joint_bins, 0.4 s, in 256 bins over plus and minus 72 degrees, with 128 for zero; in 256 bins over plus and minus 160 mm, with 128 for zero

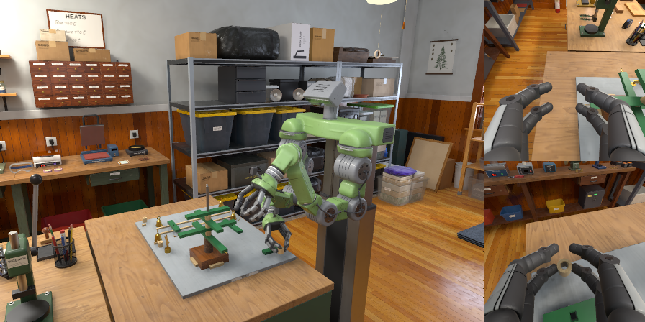R joints -26 -47 71 89 67 -87 67, 377 126 71, 20 81 -55, 97 -24 0, 14, tips 19 -15 147, 18 15 147, -18 17 147, -18 -18 147. L joints 3 -2 85 69 52 -136 140, 601 219 303, 71 1 -70, 1 -100 0, 38, tips 18 27 147, 18 -27 147, -18 -26 147, -18 27 146. Torso joints 655. Base. Camera 1112 1104 749, -48 -84 -25, -87 49 0

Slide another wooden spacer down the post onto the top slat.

135 131 149 125 134 107 150 29 128 128 128 128 128 128 128 127 128 128 130 128 128 128 128 128 128 128 128 76 128 128 128 128 128 128 128 128 128 128 128 128 128 128 128 128
